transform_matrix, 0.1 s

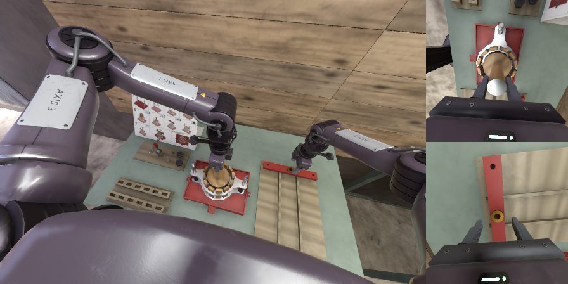R 576 -294 85, 0 0 -100, -100 0 0, 66. L 399 67 253, 0 0 -100, 100 0 0, 38. Base. Camera 128 18 795, 56 15 -82, 26 -97 0
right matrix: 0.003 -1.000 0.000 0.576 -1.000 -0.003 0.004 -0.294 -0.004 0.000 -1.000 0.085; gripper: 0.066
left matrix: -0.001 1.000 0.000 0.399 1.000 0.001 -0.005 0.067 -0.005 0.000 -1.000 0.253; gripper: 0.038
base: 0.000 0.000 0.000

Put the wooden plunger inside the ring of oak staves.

right matrix: 0.003 -1.000 0.000 0.576 -1.000 -0.003 0.004 -0.295 -0.004 0.000 -1.000 0.085
left matrix: 0.000 1.000 0.000 0.399 1.000 0.000 -0.004 0.068 -0.004 0.000 -1.000 0.231; gripper: 0.000
